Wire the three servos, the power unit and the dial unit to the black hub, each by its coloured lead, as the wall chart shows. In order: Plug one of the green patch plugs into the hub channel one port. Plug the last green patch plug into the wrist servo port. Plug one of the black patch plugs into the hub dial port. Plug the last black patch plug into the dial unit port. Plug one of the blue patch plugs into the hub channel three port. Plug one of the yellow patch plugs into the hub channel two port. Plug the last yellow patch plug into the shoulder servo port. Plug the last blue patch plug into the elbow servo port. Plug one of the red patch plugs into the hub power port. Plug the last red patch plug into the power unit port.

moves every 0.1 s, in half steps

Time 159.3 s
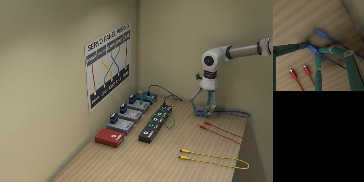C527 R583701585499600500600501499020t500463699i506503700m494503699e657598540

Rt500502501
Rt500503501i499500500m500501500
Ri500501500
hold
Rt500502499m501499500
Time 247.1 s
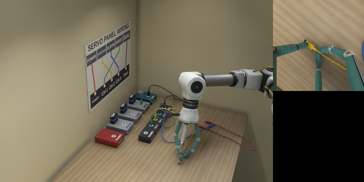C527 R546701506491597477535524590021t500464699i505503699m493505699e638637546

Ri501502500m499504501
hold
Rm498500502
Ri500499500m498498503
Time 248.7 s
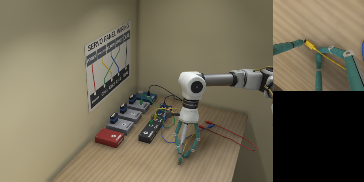C527 R546700506491597478535523590029t500451699i505503700m493504700e638636546

R499500491521506492500i499501500m502493502
R499502491523508491500i499501499m500498500
R499502491521508492500m498505499
R499504491520506493500i500501499m496512498
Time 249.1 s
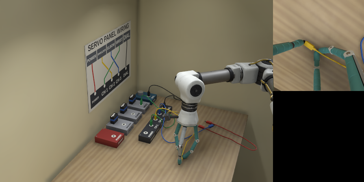C527 R546701505495599488539513591028t500451699i505503699m495498700e631627547

R500502493515504494500i501501500m498515498
Rm497516498
Ri502500501m497509500
R502500499t500499501i503500503m499496502
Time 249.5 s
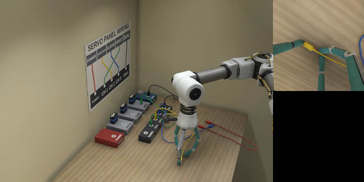C527 R546701505498600496541504591036t500451699i505503698m491516697e627621547

Rm501490502
Ri503500504m503485502
Rt500501500i504501503m502483501
Ri505502503m503484500
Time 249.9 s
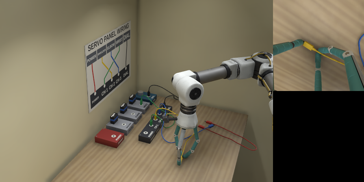C527 R546701505498600497541504591029t500450700i505502700m493500700e627621547

Ri511505502m508490497
Ri514507502m507502497
Ri513506501m502509498
Rt500500499i515508502m499510500
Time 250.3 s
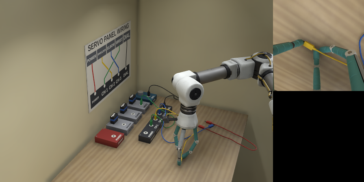C527 R546701505498600496541504591030t500451700i510505699m500496697e627621547

Ri515508503m497506501
Rt500500499i512508505
Ri505505504
Ri499502503
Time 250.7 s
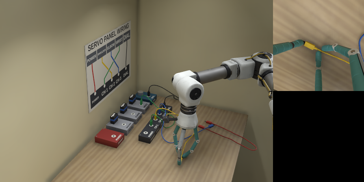C527 R546701505498600496541504591033t500451699i514507700m497502698e627621547

Rt500500501i495500503
Ri492499502
R503506498t500500501i491498501
Ri490497499
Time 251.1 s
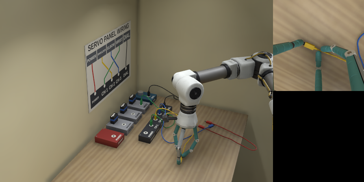C527 R545700506497600497541504591030t500451700i511506702m497502698e627620547

Ri491497498
Ri495498497
Rt500500499i500500497
Rt500501499i505502498
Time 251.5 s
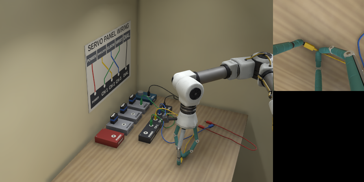C527 R545701505498600496541504591028t500450699i506504700m497502698e627621547

R502498496i509503498
R502484496t500502500i504501501e500506500
R499474491502498499500t500503501i500500502e493496500
R491468481503494498500t500503502
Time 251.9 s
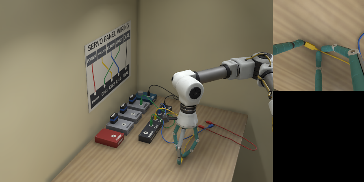C527 R546700505498600496541504591031t500452699i513507700m497502698e627621547

R488472477506490498500t500500501
R489482478t500498500
Rt500498499
Ri500500499
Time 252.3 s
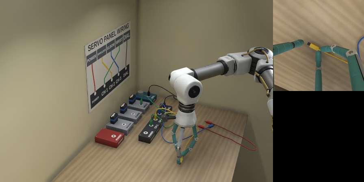C527 R544696502499600499537501593030t500451700i511506700m497502698e622615546

hold
hold
Rt500506500i503502500m492505501
Rt500513500m490506501
hold
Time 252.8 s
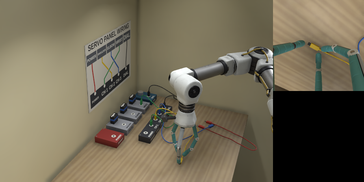C527 R544696502499600499537502593033t500458700i513507699m490506699e622615546

hold
hold
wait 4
R501506502
R504516505
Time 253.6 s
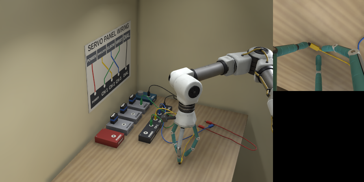C527 R544697503499600499537502593032t500464699i514508699m487508699e622615546

R504522505
R502520503
R502514499
R502510499
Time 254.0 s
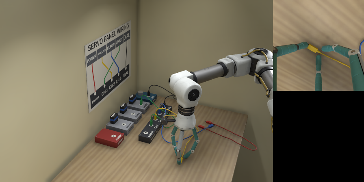C527 R544700503499600499537502593032t500464699i514508699m487508699e622616547

R502506499
R502504499t500502500
Rt500503500
Rt500504500
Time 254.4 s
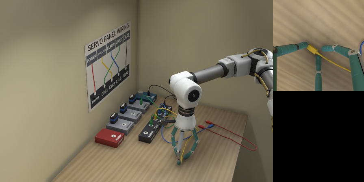C527 R544701503499600498537502593032t500464699i514508699m487508699e622617547

Rt500505500
hold
Rt500502500i499500500
Rt500499501i499500501
Rt500497500i490495500m505497500
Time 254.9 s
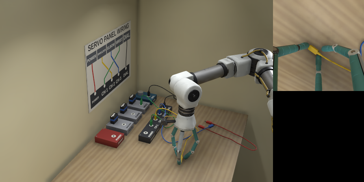C527 R544701503499600498537502593030t500466700i513508699m487508699e622617547

Rt500496500i491495501
Rt500495499i491495501
Ri493496500
Rt500500499i495497500
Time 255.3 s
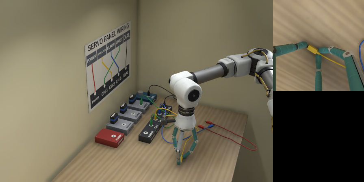C527 R544701504499600499537502593023t500461699i504503700m492505699e622617547

Rt500503501i499499499
Ri505502498
Rt500504501i509504498
Rt500505500i509504498m501499500
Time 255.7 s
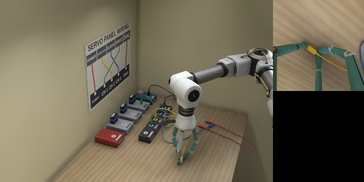C527 R544701503499600499537502593023t500463700i507503698m492505699e622617547

Rt500506500i503502501m502499501
Rt500505499i498500502m501499501
Rt500502499
Rt500499498i497499500
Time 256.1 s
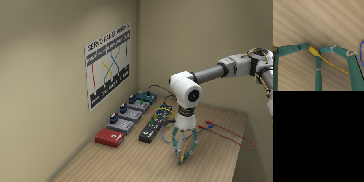C527 R544701503499600499537502593021t500468699i509505700m493504700e622617547

Rt500495499i498499500
Rt500495500i497498500m499500500
Rt500498501i499499500m499501500
Rm498501500
